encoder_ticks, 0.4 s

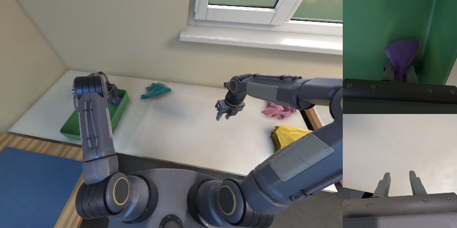R joints 3 20 4 108 -26 56 4, 425 -239 170, -1 0 -100, 22 -98 0, 39. L joints 9 64 -34 53 20 53 49, 632 426 23, 16 -2 -99, 98 -14 16, 16. Torso joints 525. Base. Head 3 55. Camera 46 4 728, 57 3 -82, 5 -100 0
2080,2281,2097,3273,1749,2680,2098,39,2153,2771,1666,2648,2274,2649,2607,16,525,0,0,2048,2081,2674

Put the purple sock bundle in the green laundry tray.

2080,2280,2097,3273,1749,2680,2098,39,2150,2768,1666,2650,2273,2651,2608,56,525,0,0,2048,2082,2674
